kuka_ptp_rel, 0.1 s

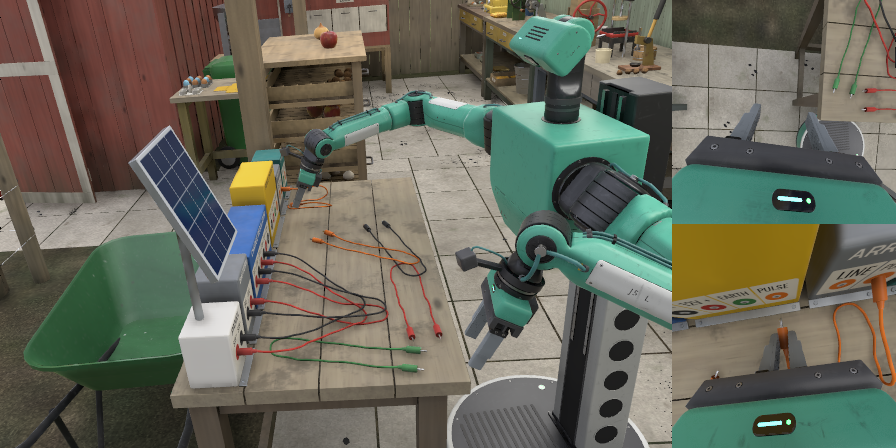R joints 85 72 -92 97 73 -64 36, 642 -503 906, 42 -7 -91, -13 -99 1, 13. L joints 128 105 -106 135 90 -87 17, 397 448 1034, 41 -10 -91, -25 -97 0, 66. Torso joints 586. Base. Camera 661 1137 1610, -8 -90 -44, -99 12 -8

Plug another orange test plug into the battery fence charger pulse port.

R: PTP_REL {A1 -0.02, A2 -0.01, A3 0.01, A4 -0.08, A5 0.03, A6 0.03, A7 -0.07}
R: GRIP(0.3)
